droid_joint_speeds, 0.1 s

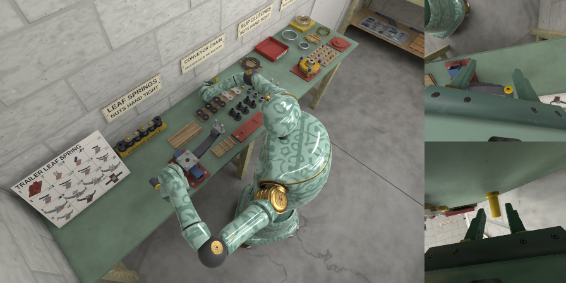R joints 84 51 -102 72 69 -120 -16, 546 -587 40, 0 -91 -41, 100 1 0, 38. L joints 136 58 -113 110 -107 110 -40, 469 292 230, 1 0 -100, 80 60 1, 70. Torso joints 250. Base. Camera 225 606 1268, 14 -51 -85, -96 -27 0

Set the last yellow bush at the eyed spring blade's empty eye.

[0.00, -0.01, 0.00, -0.03, -0.01, 0.03, -0.02, 0.66, 0.25, 0.24, -0.11, 0.32, -0.02, 0.18, -1.26, 0.36, 0.000, 0.000, 0.000, 0.00]
